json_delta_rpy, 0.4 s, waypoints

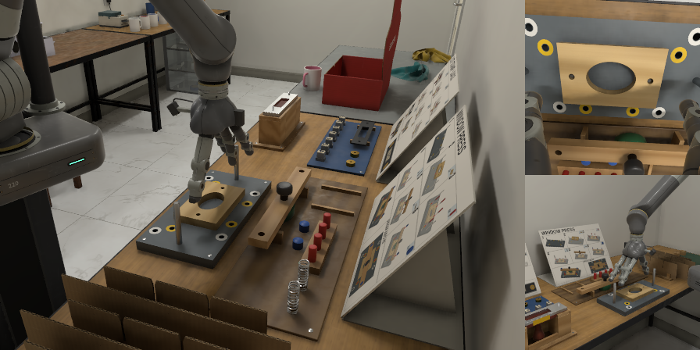R 339 308 908, 1 -2 -100, -32 95 -2, 152, tips 0 -96 175, 30 120 160, 0 92 177, -30 123 158. Base. Camera 960 -312 1364, -55 69 -46, 78 63 2

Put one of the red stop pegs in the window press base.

{"arm": {"position": {"x": 0.0, "y": 0.1, "z": 2.9}, "grip": 0.98, "thumb": {"thumb_x": 0.0, "thumb_y": 11.3, "thumb_z": 1.2}, "index": {"index_x": 0.0, "index_y": 4.6, "index_z": -3.4}, "middle": {"middle_x": 0.0, "middle_y": -10.2, "middle_z": 0.6}, "ring": {"ring_x": 0.0, "ring_y": 1.4, "ring_z": -1.2}}, "base": {"forward": -0.1, "left": 0.0, "turn_left": 0.0}}
